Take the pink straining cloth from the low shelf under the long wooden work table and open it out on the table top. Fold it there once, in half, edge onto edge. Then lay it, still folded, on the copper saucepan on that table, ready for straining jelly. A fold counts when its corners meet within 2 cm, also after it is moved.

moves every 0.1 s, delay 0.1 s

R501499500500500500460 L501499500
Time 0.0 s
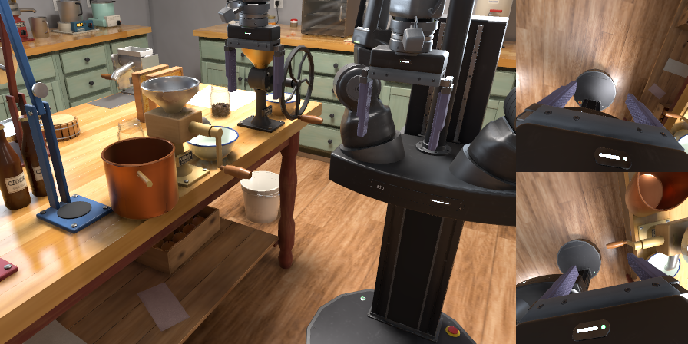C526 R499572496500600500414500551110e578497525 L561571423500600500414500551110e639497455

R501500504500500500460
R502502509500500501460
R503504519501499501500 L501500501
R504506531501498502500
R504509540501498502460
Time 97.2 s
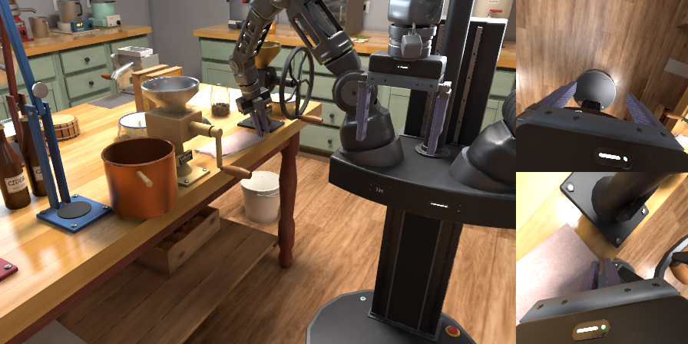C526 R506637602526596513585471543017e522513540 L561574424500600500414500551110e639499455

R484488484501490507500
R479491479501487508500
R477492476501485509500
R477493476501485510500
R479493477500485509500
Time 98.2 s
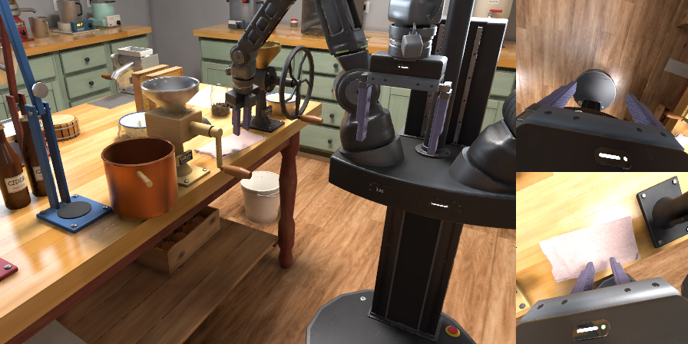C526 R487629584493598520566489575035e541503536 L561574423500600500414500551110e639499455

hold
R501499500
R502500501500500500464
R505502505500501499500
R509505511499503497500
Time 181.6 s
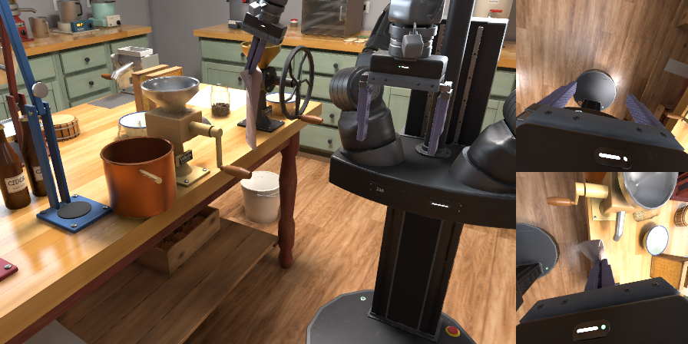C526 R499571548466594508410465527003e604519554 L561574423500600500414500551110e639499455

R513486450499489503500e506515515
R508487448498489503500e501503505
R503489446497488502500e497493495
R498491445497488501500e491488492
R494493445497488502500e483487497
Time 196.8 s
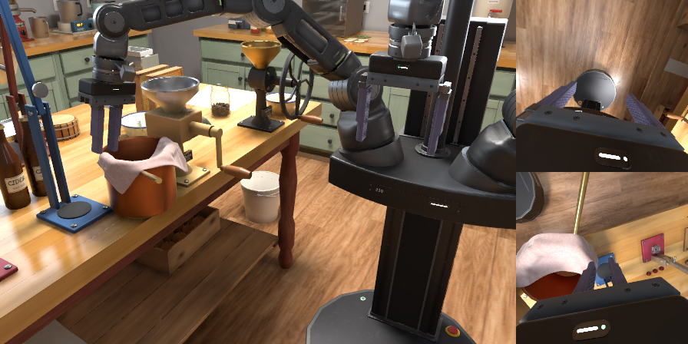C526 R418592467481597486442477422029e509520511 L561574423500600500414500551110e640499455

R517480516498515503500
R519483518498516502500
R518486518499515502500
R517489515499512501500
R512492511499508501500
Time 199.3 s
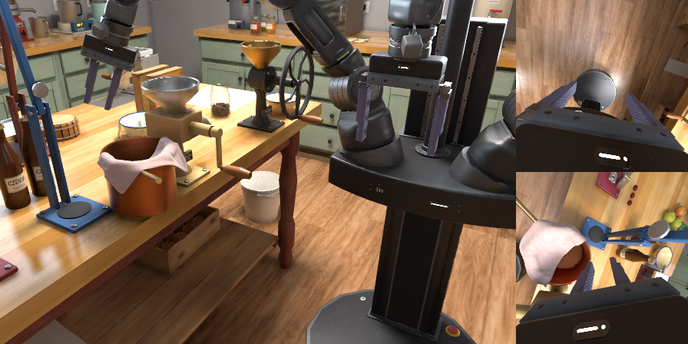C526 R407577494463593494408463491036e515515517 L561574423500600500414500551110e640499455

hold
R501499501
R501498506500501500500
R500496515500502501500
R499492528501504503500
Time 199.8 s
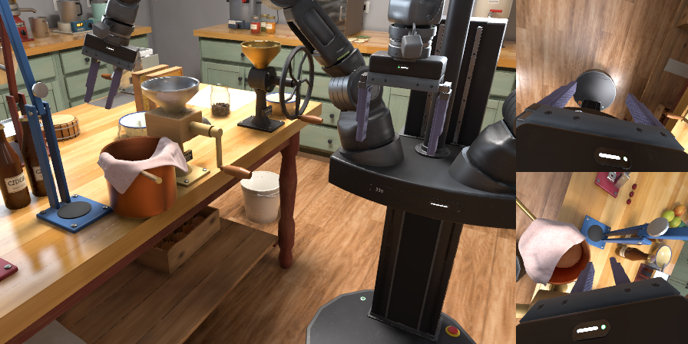C526 R407576498462592495408462493036e515514518 L561574423500600500414500551110e640499455

R498490540501505504500
R498489549501506504500
R498490553502507504500
R501492554502507504500
R504494554502507504500
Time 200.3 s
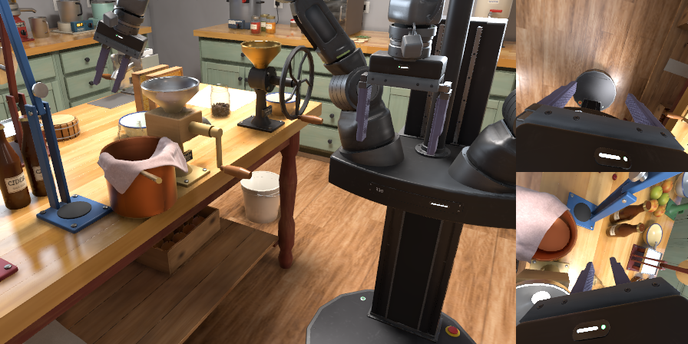C526 R406572526455589503411455503036e521511525 L561574423500600500414500551110e639499455

R509498554502507503500
R513502553502507501500
R516504552501507500500
R518507551501507500500
R520510550502507500500
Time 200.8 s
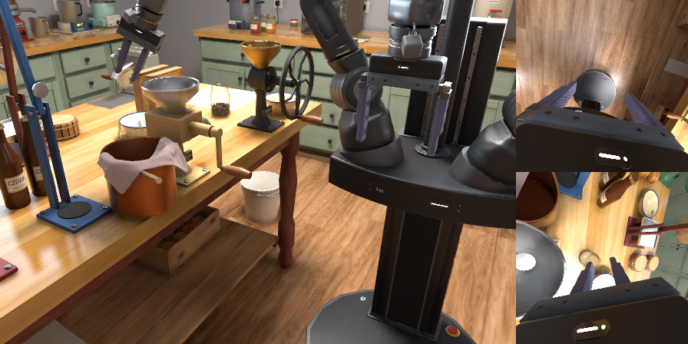C526 R413575554454588511413453514036e527508531 L561574423500600500414500551110e639499455

R520513549502506499500
R518519547501506498500
R516525545500506498500
R514531541498505497500
R512535538497505495500
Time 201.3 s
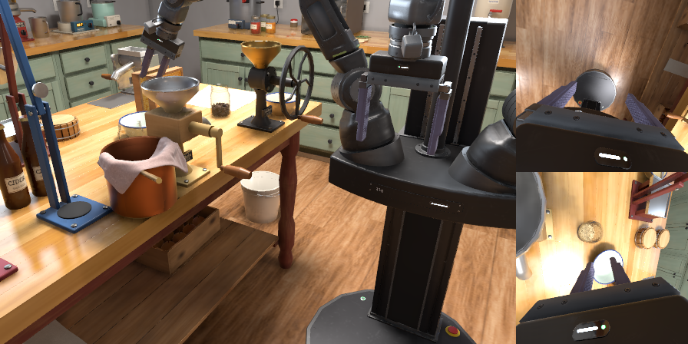C526 R422589579460590515413458523036e526509534 L561574423500600500414500551110e639499455

R510539534496505494500
R508541530496504495500
R508539527497504495500
R507535524497504496500
R505525518498502497500
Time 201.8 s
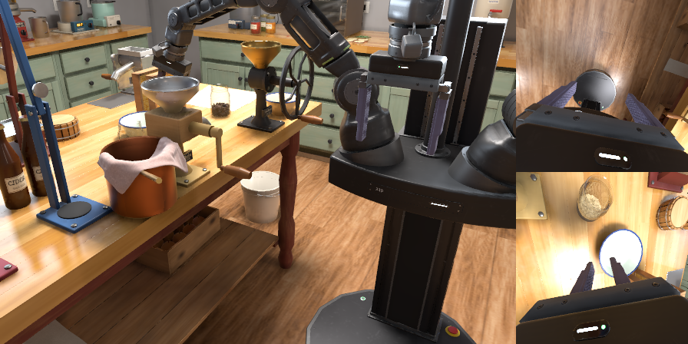C526 R425608593470595511411467532036e513520538 L561574423500600500414500551110e640499455

R504515511499501498500
R503506505
hold
hold
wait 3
R501499499
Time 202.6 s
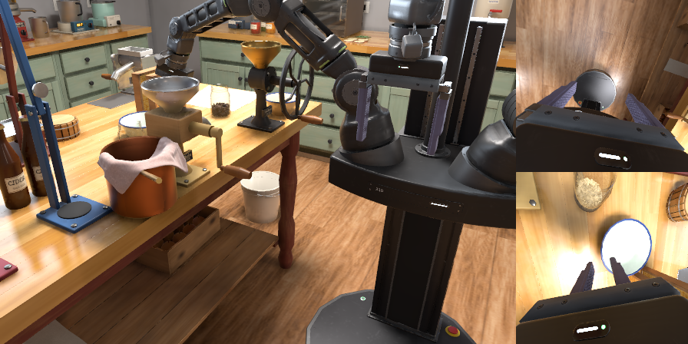C526 R426613596471595511411469533036e510523540 L561574423500600500414500551110e640499455

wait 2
R501499500
hold
R501500500
R500505501
R498511503
R495520505
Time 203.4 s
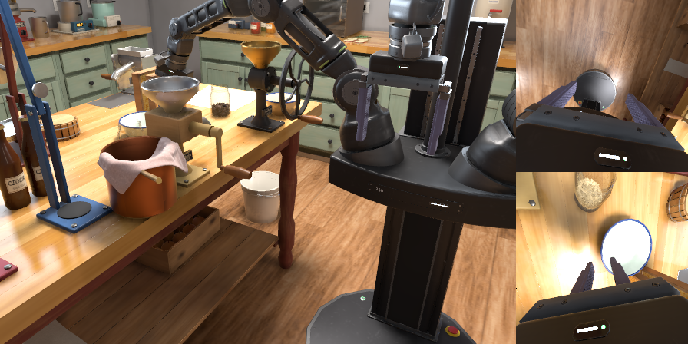C526 R425615597471595511411470533036e509525541 L561574423500600500414500551110e640499455

R493527506500500501500
R492526505
R494522504
R495516502
R497512501
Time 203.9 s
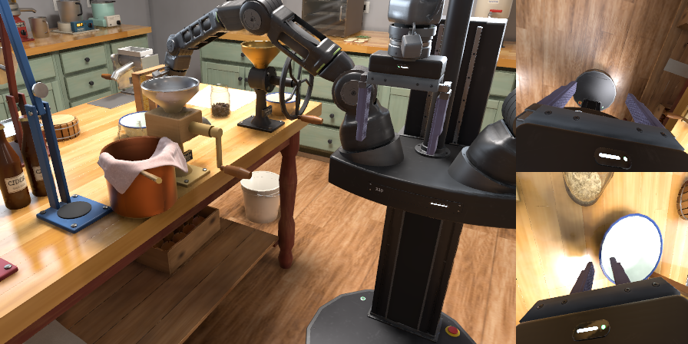C526 R421629599471595511411469533036e504533543 L561574423500600500414500551110e640499455

R499506500
hold
R501499500
hold
R501499500500500500464
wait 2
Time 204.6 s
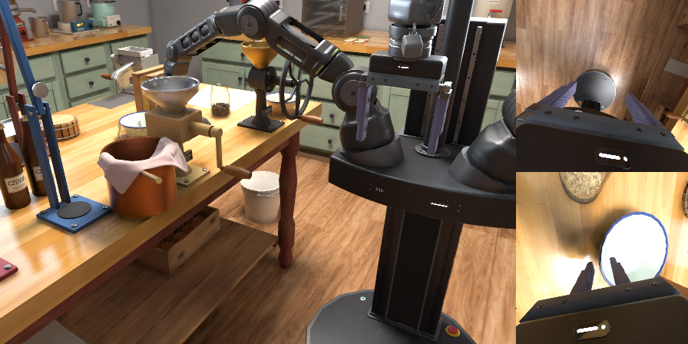C526 R420630599471595511411469533035e503534544 L561574423500600500414500551110e640499455

hold
hold
hold
hold
hold
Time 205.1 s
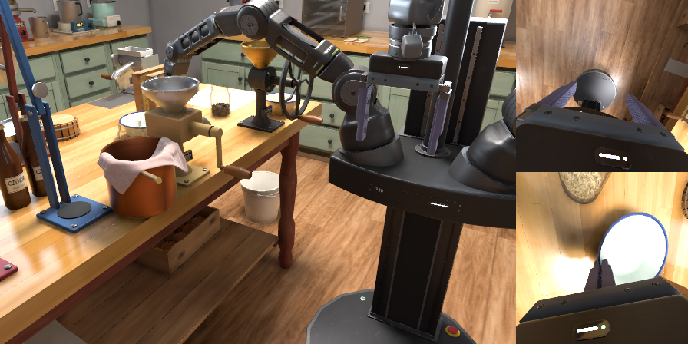C526 R420630599471595511411469533003e503534544 L561574423500600500414500551110e640499455

hold
hold
R506497498499500498500
R511494496499500497500
R522495492
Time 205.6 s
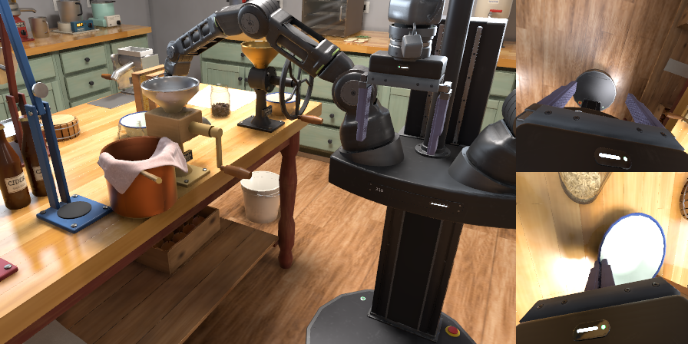C526 R421629599470595511411468533002e504532543 L561574423500600500414500551110e640499455

R532497488
R539497485
R541496484
R540496483
R540497481
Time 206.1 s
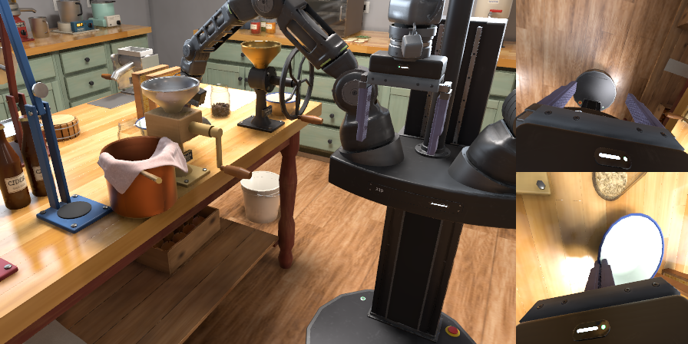C526 R442628590472595510411470534002e517517539 L561574423500600500414500551110e640499455

R540497481
R538497480
R538498479
R537499477
R536498476
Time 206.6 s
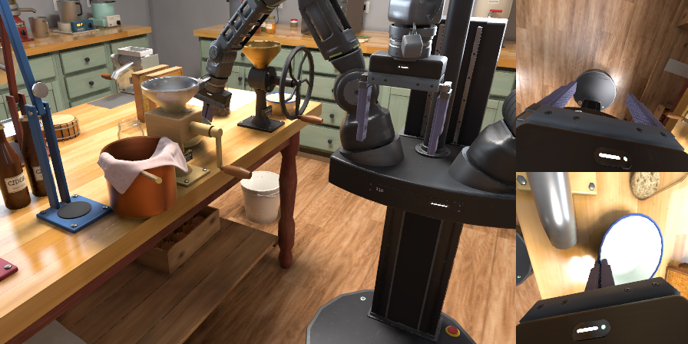C526 R463628579472595511411470534002e534506536 L561574423500600500414500551110e639499455

R535498474
R534499472
R531499471
R525499472
R520499475
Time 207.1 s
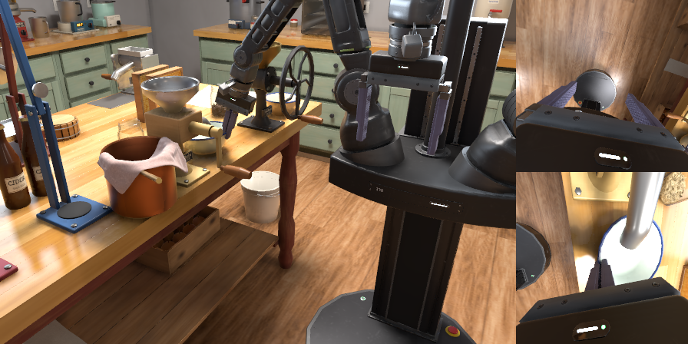C526 R478627565472595511411470534002e550500533 L561574423500600500414500551110e639499455

R513502484
R507504493
hold
hold
R501500499
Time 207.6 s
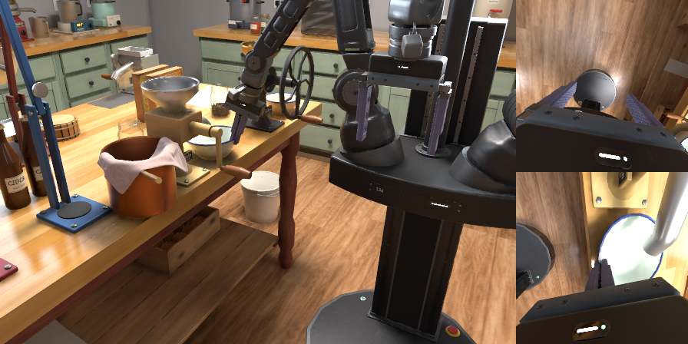C526 R483629560471595511411469534002e553499531 L561574423500600500414500551110e639499455

hold
R501501499500500499528
hold
hold
hold
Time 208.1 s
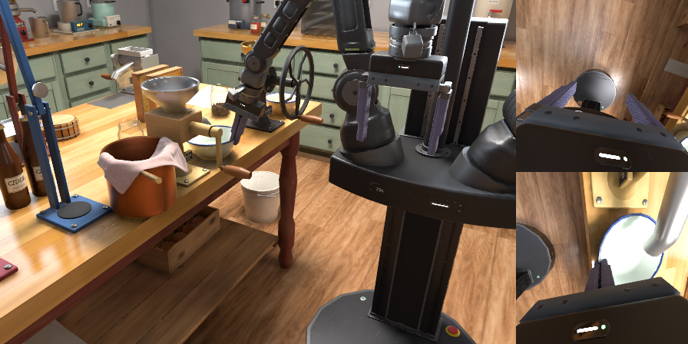C526 R483629559472595511411469534002e552499531 L561574423500600500414500551110e639499455

hold
hold
hold
hold
R501498500
R502495499500500501500
